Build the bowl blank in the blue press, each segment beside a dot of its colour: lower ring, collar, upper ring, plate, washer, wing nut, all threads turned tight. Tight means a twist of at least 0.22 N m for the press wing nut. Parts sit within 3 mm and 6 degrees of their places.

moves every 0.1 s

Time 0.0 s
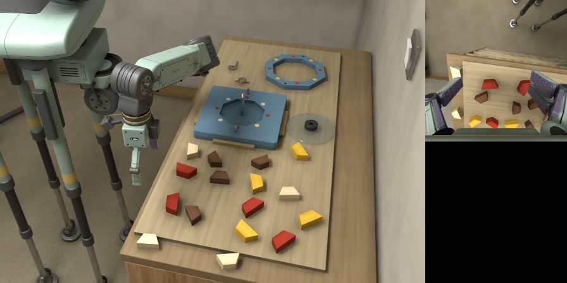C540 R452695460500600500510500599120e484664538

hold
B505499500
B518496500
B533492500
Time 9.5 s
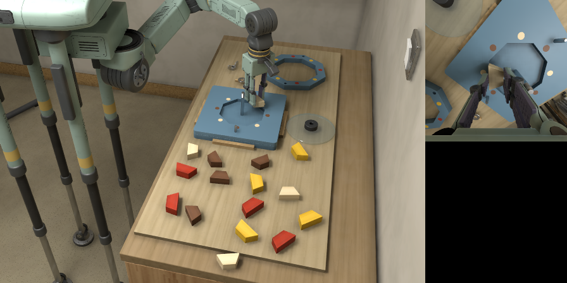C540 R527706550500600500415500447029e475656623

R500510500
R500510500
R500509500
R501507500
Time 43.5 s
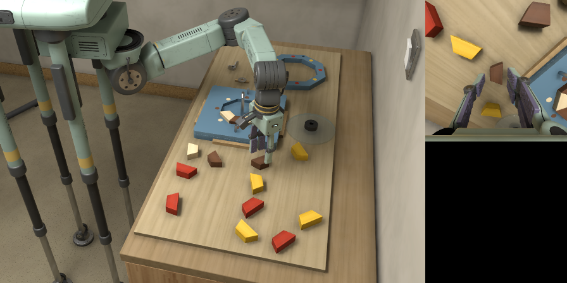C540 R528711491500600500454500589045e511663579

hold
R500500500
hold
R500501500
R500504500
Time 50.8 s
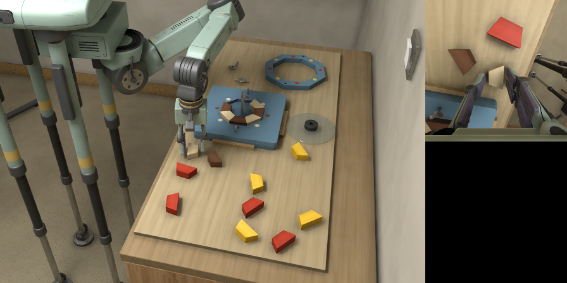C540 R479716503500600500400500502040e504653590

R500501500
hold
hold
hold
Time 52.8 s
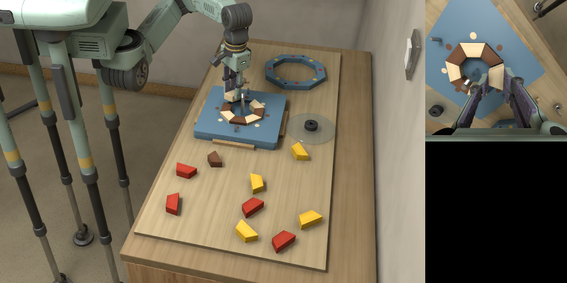C540 R510704555500600500447500585029e465662631

R501504501
R500503500
hold
hold
hold
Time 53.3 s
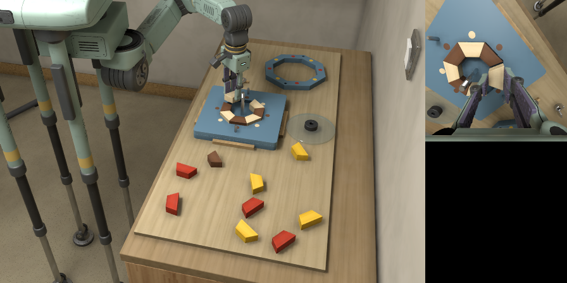C540 R510705555500600500447500585029e465662631

R500504500499501501500
R501508500
R501510500
R500510499
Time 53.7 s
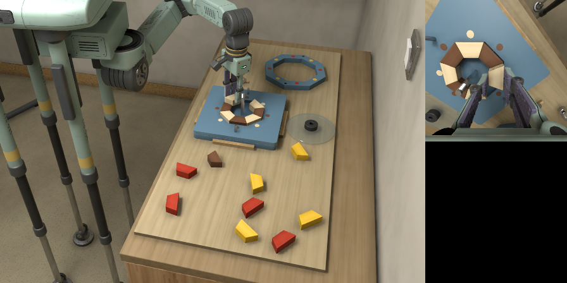C540 R510709555499600499448500585029e465664631

R499510500
R499509500
R498507500
R499504500500500500510
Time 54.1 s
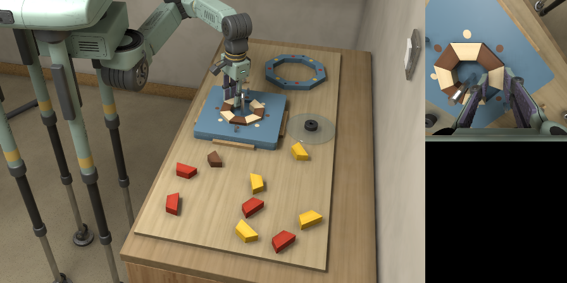C540 R510712555499600499448500585029e465666632

R499502501500500500507
hold
R500500500
hold
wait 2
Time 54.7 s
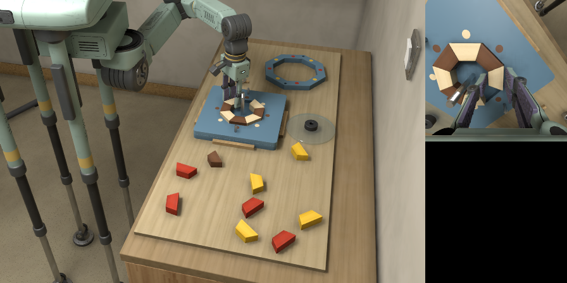C540 R510712555499600499448500585036e465667632

R500490500
R500480499
R497479496500503500500e497479496
R494484491500508500509e497475494
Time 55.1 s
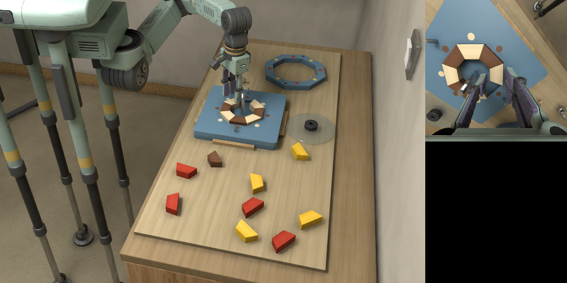C540 R509706554499600499450500586036e465662631

R488490480500519500500e508484491
R481494467500529500500
R478498458500536500500
R477501454500540500500
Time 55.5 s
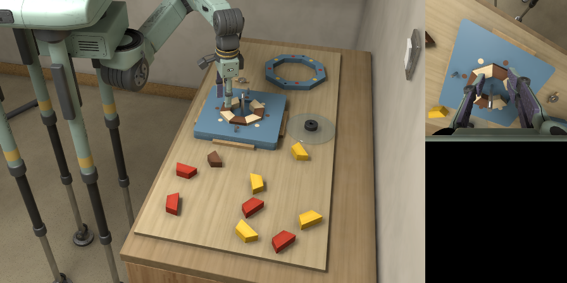C540 R502703541500600500486500599045e473658625

R480503453500541500500
R483504451499541500500
R488505450499541500500e545504457
R491506449500542500500e543502452
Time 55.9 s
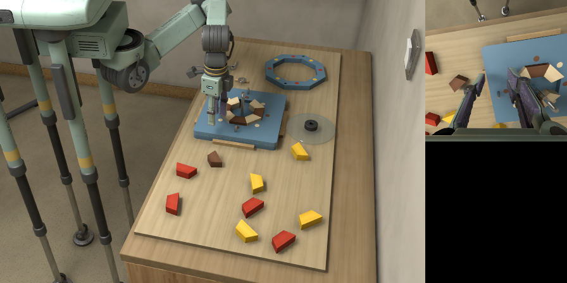C540 R495704521500600500545500589045e493659609

R495507449500541500500
R498508449499539500500
R501510455499534500500
R501510465499527500500
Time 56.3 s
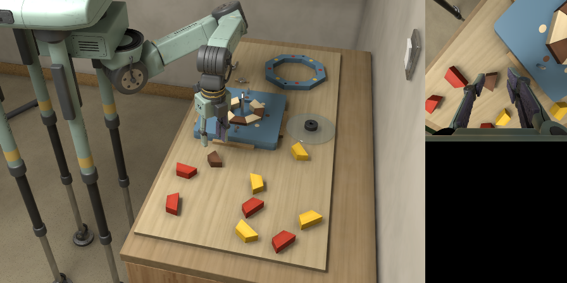C540 R494707502500600501583500556045e508662587

R501508478499517500500
R501506489499509500500
R501505496
R501504499
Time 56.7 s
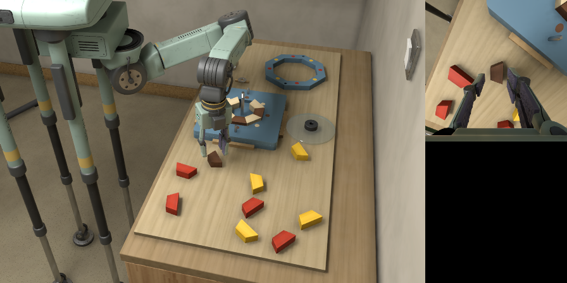C540 R494711493500600500594500535045e511665581

hold
R500501501
hold
hold
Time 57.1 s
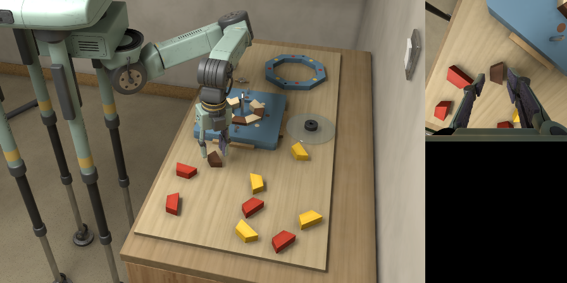C540 R494711494500600500593500535045e511665581

R500504500
R500509500
R501511500
R501510500500500500476
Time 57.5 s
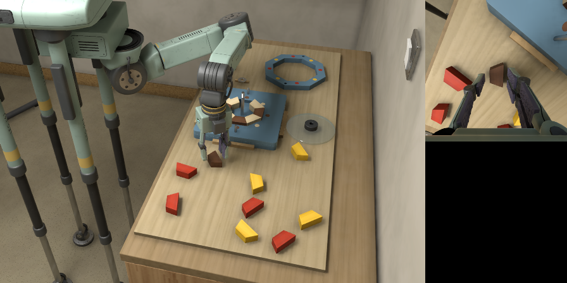C540 R494714493500600500593500536045e511667581

R500508500
R500504500
R500501500
hold
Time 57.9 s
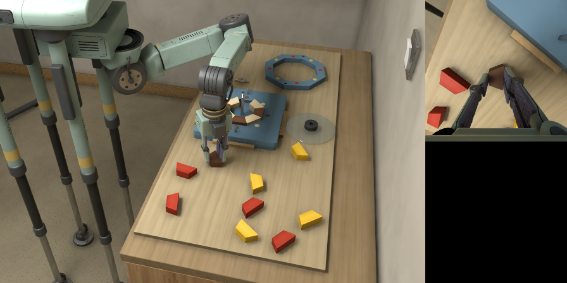C540 R494717494500600500593500536029e512668582

hold
R499491503500499500500
R497482509500497500500
R491476525500492500500
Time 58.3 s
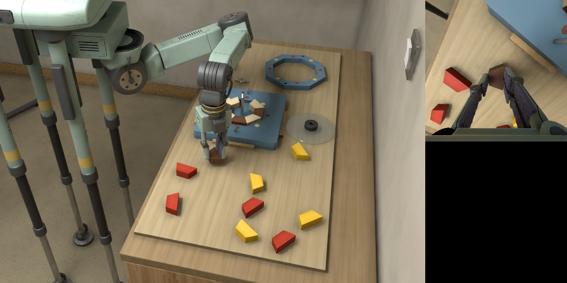C540 R494713495500600500593500537029e511666583

R485474543500486500500
R484478555500482500490e465484556
R487484561501479501500e450478565
R495489565501476501500e442490567
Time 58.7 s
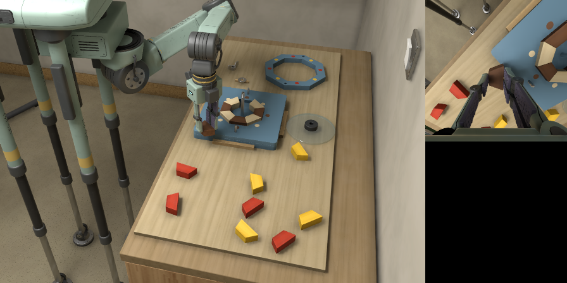C540 R488704516501600499581500559029e496660605

R506492565501474501500e440503561
R522495559501474501500e439498549
R536497553501474501500e447496535
R547500546501475500500e465499521
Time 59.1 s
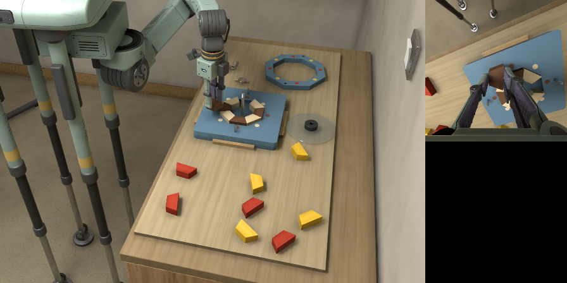C540 R493701539500600499558501582029e472660627

R553503539500477499500
R550505529501481499500
R543506523501485499500
R529506514501490499500
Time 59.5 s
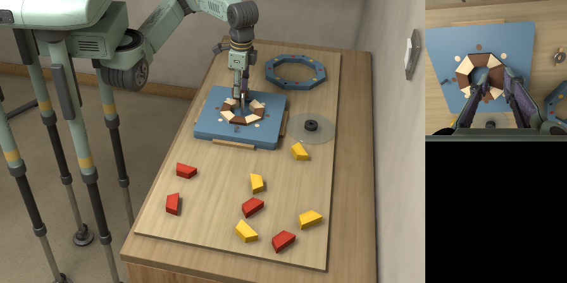C540 R516703555499600499528501596029e468662629

R515506507500495499500
R506505502
R502504501
R500503500
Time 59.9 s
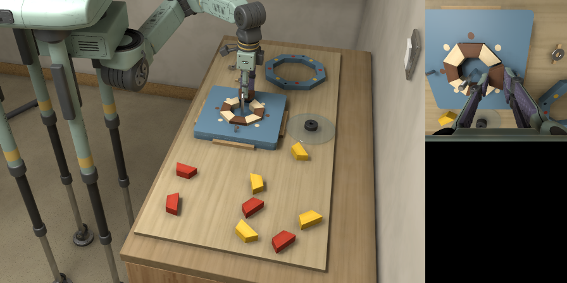C540 R520705557500600499523501597029e468663629

hold
hold
hold
R500501500
R500503500501500500500
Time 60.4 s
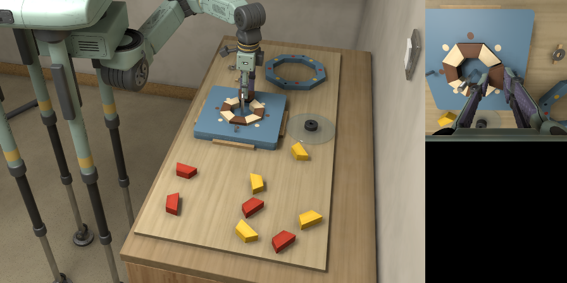C540 R519705557500600500523500597029e468663629

R500505499
R500506499
R500506499
R500505499
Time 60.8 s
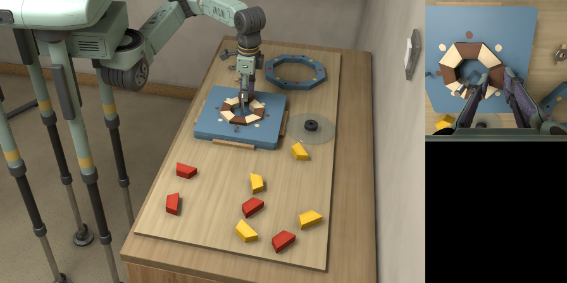C540 R520708556500600500523500597029e469664629

R500505499
R500505499
R500505500
R500505500
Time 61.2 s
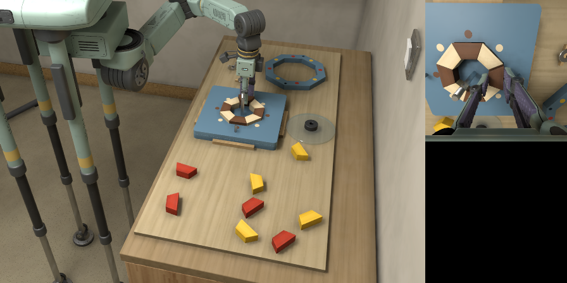C540 R519710556500600500523500597029e469665629

R500505500
R500505500
R500504500
hold
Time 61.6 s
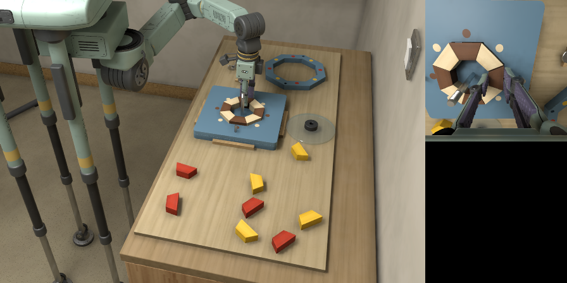C540 R520712556500600500523500597029e469666630

R500501500
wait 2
R500500500500500500510
R500500500500500500507
hold
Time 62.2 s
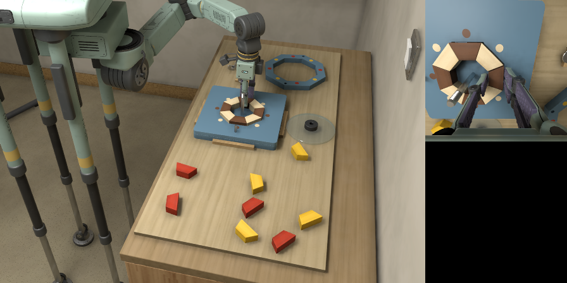C540 R520712556500600500523500597035e469666630

hold
hold
hold
R500491500
R501483501500499500500
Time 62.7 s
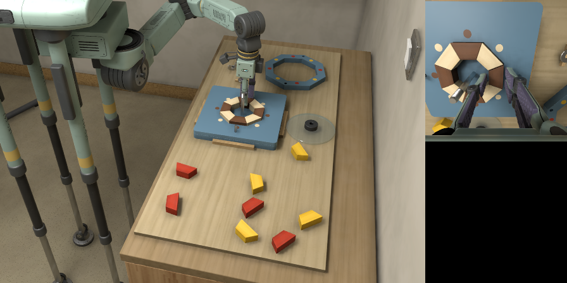C540 R520710556500600500523500597036e469665630

R511479507500495500500
R523482515500490500509
R539488523500483500500e504490495
R550494530500478500500e508491493
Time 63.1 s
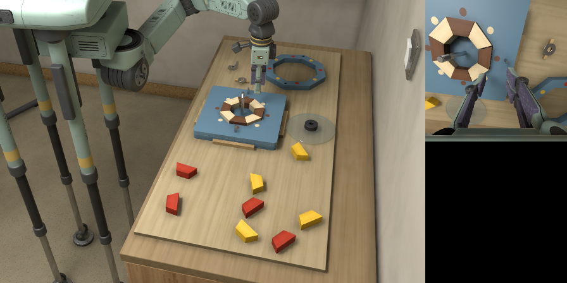C540 R532703564500600500504500600044e470661628

R555499533500475500500
R556503534500475499500
R556506534501475499500
R556507535501475499500
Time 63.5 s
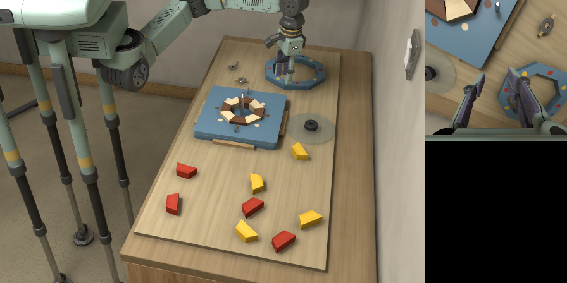C540 R556704578499600500468500595045e477660623

R556509534501475499500
R554512532501475499500
R547513528501479499500
R538513523501483499500
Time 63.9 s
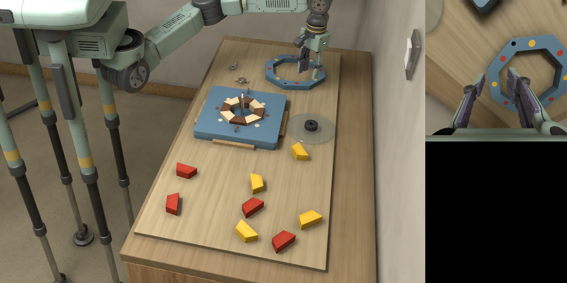C540 R574708590499600499442500581045e489662614

R525511515501489498500
R512508507501495498500
R504506502501498499500
R501505500
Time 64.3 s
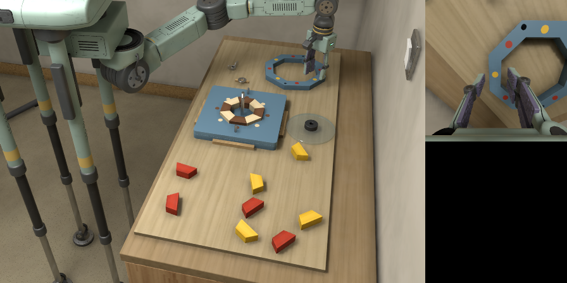C540 R581712594500600500433500574045e494664610

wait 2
R500500500
hold
R501501500
R501504500
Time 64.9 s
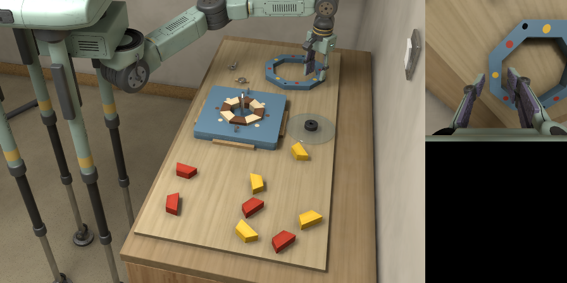C540 R581712594500600500433500574045e494665610

R501507499
R500510499499501500500
R500509499499501500460
R500507500500500500460
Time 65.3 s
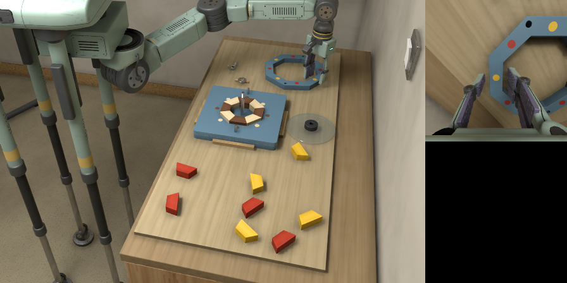C540 R582716594500600499434500575045e494667611

R500504500500500500460
R500502500500500500460
hold
hold
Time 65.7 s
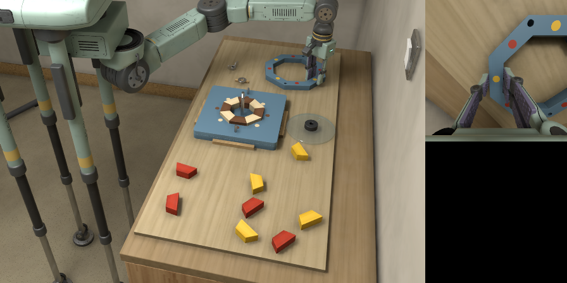C540 R582717594500600499434500575027e494667611

hold
hold
R498492497
R495482493
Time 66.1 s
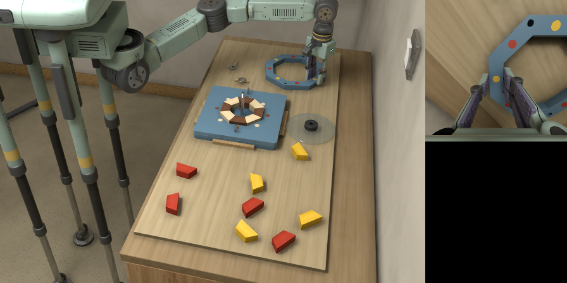C540 R582717594500600499434500575027e493667611

R487473484500498500500
R480468473501497500500
R475469466501497500500
R473471464500497501500
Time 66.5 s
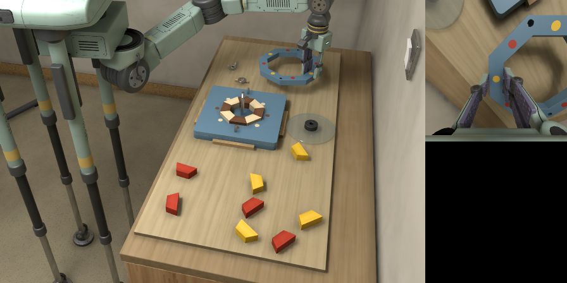C540 R574704583501600500431501572027e489660613

R471474462500496501500
R470476461500496501500
R469478459500497501500
R470481460500497502500
